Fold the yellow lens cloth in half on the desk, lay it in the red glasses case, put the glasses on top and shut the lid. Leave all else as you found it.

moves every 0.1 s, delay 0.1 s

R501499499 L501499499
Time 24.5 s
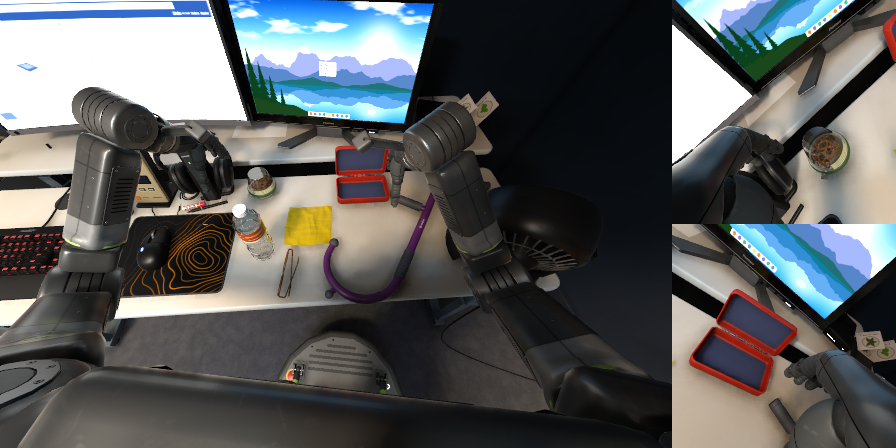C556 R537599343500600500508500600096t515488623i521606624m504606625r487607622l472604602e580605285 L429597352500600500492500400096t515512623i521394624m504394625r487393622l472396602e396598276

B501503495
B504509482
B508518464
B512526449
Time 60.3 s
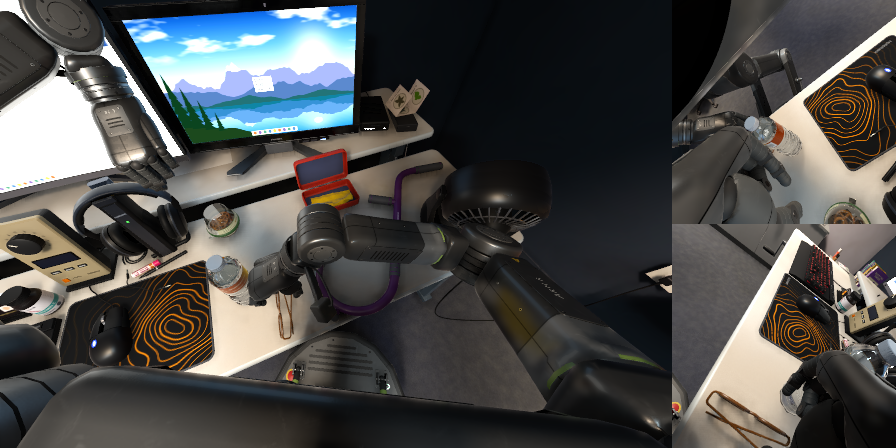C556 R474621282500600500403500474036t515512624i515582625m507543574r490540566l478540560e571595295 L419579326493598517461481590008t515469624i515437625m506457574r490460566l478461560e380542278

R499517496
R498526495
R498529495
R499527496
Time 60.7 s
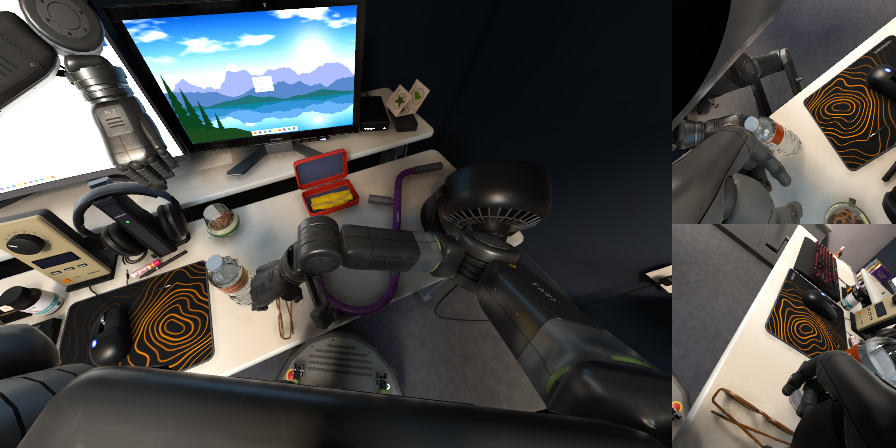C556 R473631280500600500403500475036t515512624i515582625m507543574r490540566l478540560e571600291 L419579326493598517461481590008t515469624i515437625m506457574r490460566l478461560e380542278

R500523498
R500519500
R500516499
R500510499
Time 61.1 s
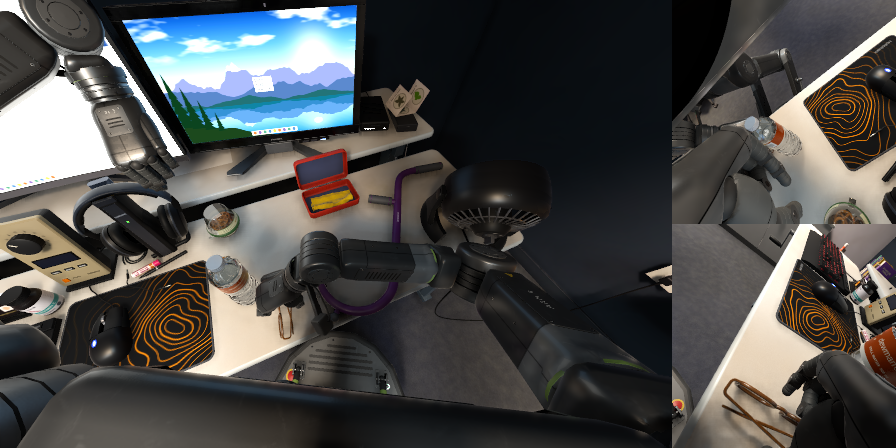C556 R473640280500600500403500475036t515512624i515582625m507543574r490540566l478540560e572603289 L419579326493598517461481590008t515469624i515437625m506457574r490460566l478461560e380542278

R501503499
hold
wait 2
Rt500504500i500495500
hold
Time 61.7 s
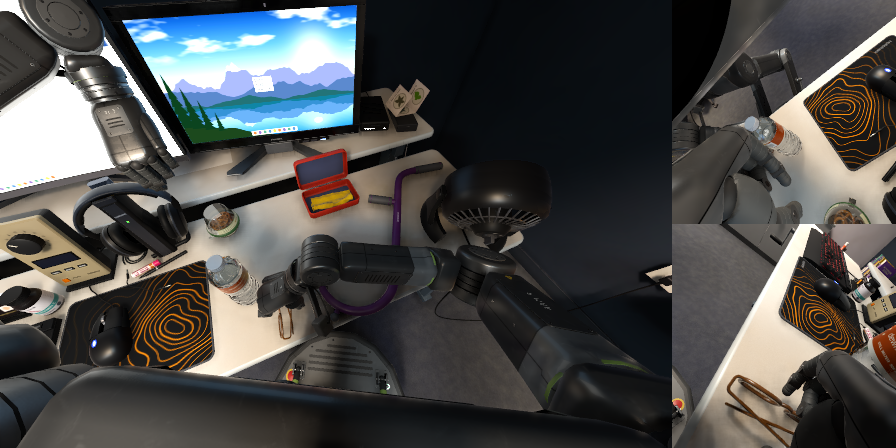C556 R473641280500600500403500474036t515512624i515582625m507543574r490540566l478540560e572604288 L419579326493598517461481590008t515469624i515437625m506457574r490460566l478461560e380542278

Rt500504500i500495500
Rt500504500i500495500
hold
Rt500504500i500495500
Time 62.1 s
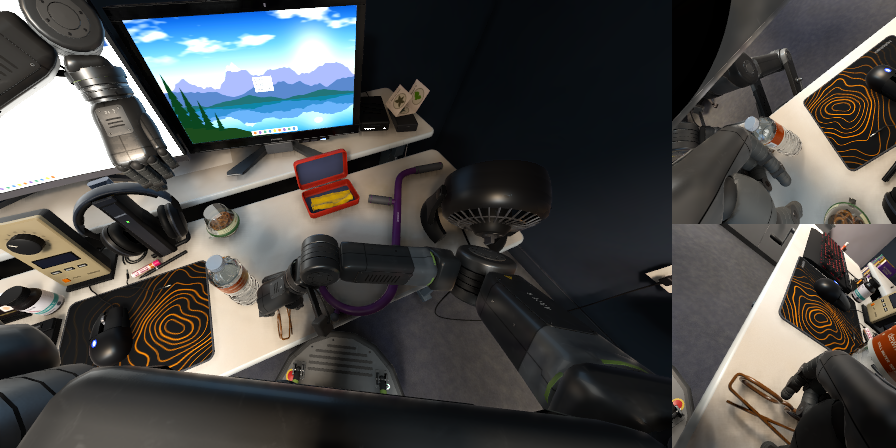C556 R473641280500600500403500474028t515517624i515575625m507543574r490540566l478540560e572604288 L419579326493598517461481590008t515469624i515437625m506457574r490460566l478461560e380542278

Rt500504500i500496500
Rt501500500i500501500
Rt501503500i501497500m500500499
Rt501507499i501492499m500500497r500500497l501500498
Rt500508499
Rt500509499i501491499m500500497r500500497l501500497
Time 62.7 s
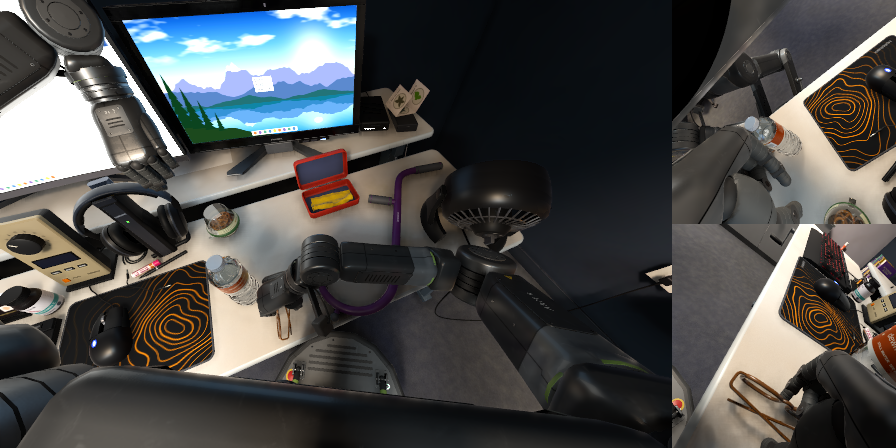C556 R473641280500600500403500474024t515519624i515572625m507543572r490540564l479540558e572604288 L419579326493598517461481590008t515469624i515437625m506457574r490460566l478461560e380542278

Rm500500497r500500497
Rm500500497r500500497l501500498
Ri501491498m500500497r500500497l500500498
R501498499m500500497r500500497l500500498
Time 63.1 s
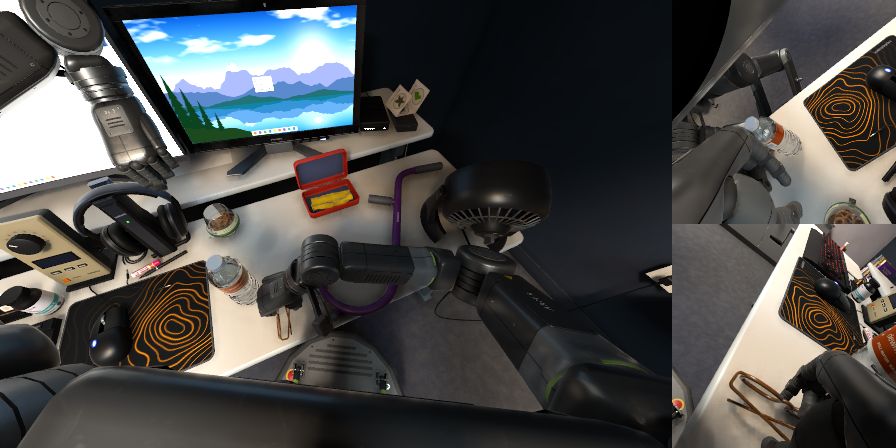C556 R473641280500600500403500474023t515520624i515572626m507543568r490540561l479540555e572604288 L419579326493598517461481590008t515469624i515437625m506457574r490460566l478461560e380542278

R501491499
R501482499m500500497r500501497l500501498
R501470500
R501462502500501500500
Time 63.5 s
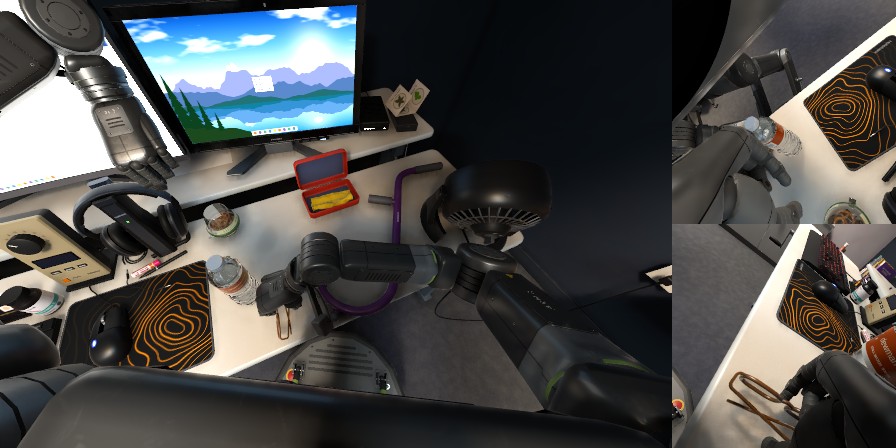C556 R473634280500600500403500475023t515519624i515572625m507544565r490540558l478540553e572601290 L419579326493598517461481590008t515469624i515437625m506457574r490460566l478461560e380542278

R504462511500505500500m500501498r500501499l500501498
R508469522500510500500
R511482533500515500500
R513494539500518500500m500501499r499502499
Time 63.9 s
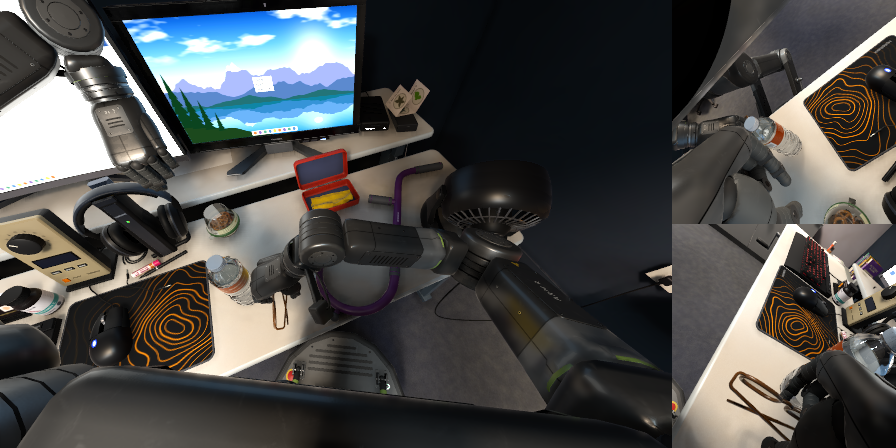C556 R475622286500600500401500484024t515519624i515572625m507544563r490541557l478541551e573596294 L419579326493598517461481590008t515469624i515437625m506457574r490460566l478461560e381542278

R514500541500520500500
R514501541500520500500
R513501541500520500500
R513501540501519500500
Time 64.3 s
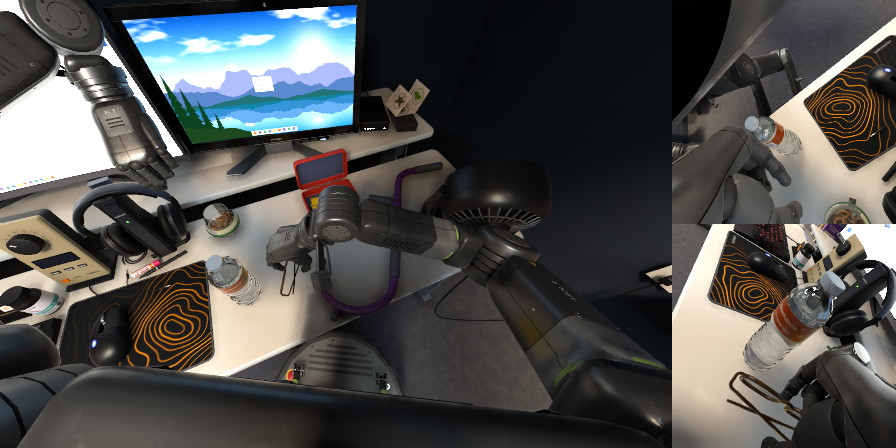C556 R480622305500600500401500515024t515519624i515572625m507545562r490543556l478542551e578595293 L419579326493598517461481590008t515469624i515437625m506457574r490460566l478461560e380542278

R514500541501519500500
R514501541501520500500
R513500541500520501500
R513501541500520500500
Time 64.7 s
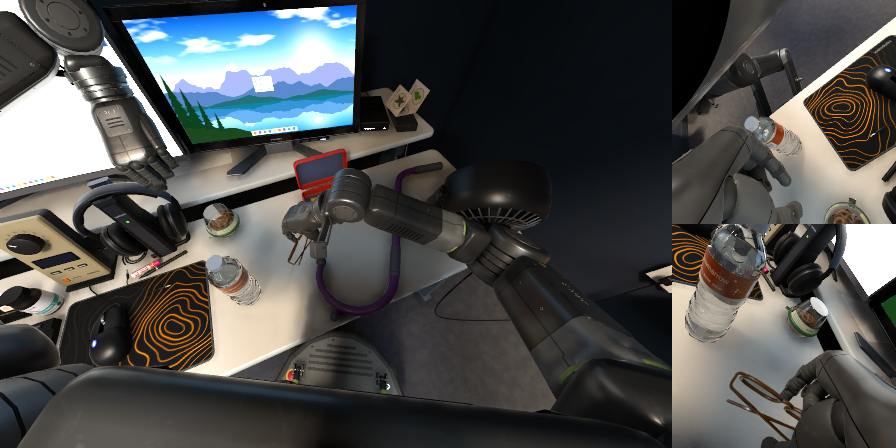C556 R485623321500600500408500539024t515519624i515572625m507545562r490543556l478542551e581595293 L419579326493598517461481590008t515469624i515437625m506457574r490460566l478461560e380542278

R514500541501519500500
R514500541501519500500
R514500540501520500500
R513501540501520500500e493494506
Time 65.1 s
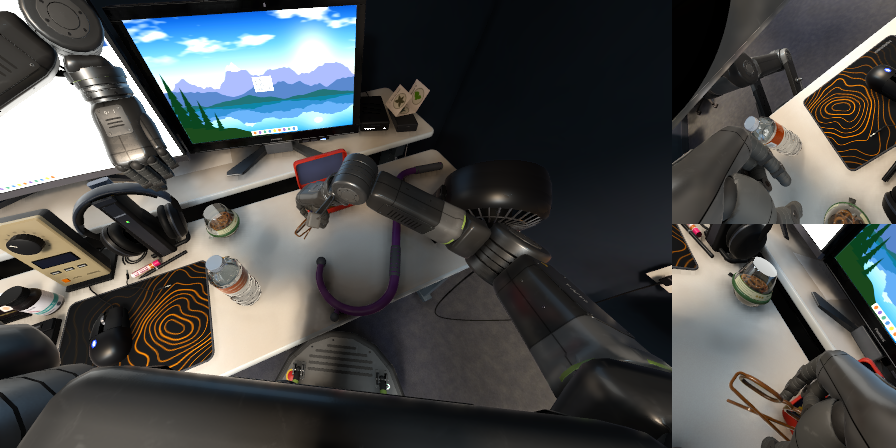C557 R490624338500600500422500563024t515519624i515572625m507545562r490543556l478542551e579594294 L419579326493598517461481590008t515469624i515437625m506457574r490460566l478461560e380542278

R513501541501520500500
R513500540500519500500
R513500540500519500500
R513500538501519500500
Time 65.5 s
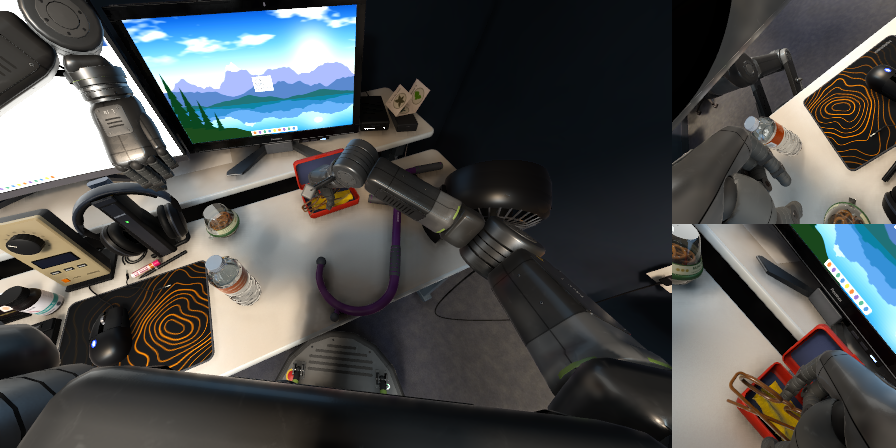C557 R495624355500600499442500582024t515519624i515572625m507545562r490543556l478542551e575591296 L419579326493598517461481590008t515469624i515437625m506457574r490460566l478461560e380542277

R511500532501516500500
R508499523501511500500
R505499512
R502499503501502500500
